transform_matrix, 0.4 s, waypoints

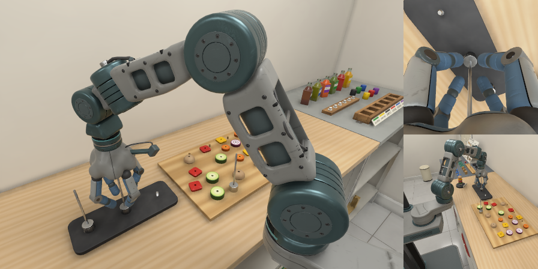R 579 243 74, 0 0 -100, -23 97 0, 38, tips 0 -29 157, 28 0 157, 0 28 157, -29 0 157. Base. Camera 115 343 516, 67 -53 -52, -62 -78 -1
matrix: -0.974 -0.226 0.000 0.579 -0.226 0.974 0.002 0.243 0.000 0.002 -1.000 0.074; gripper: 0.038; thumb: 0.000 -0.029 0.157; index: 0.028 0.000 0.157; middle: 0.000 0.028 0.157; ring: -0.029 0.000 0.157
base: 0.000 0.000 0.000

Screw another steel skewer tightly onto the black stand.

matrix: -0.942 -0.315 0.114 0.579 -0.285 0.933 0.220 0.240 -0.176 0.175 -0.969 0.065; gripper: 0.039; index: 0.029 0.000 0.157; middle: 0.000 0.029 0.157
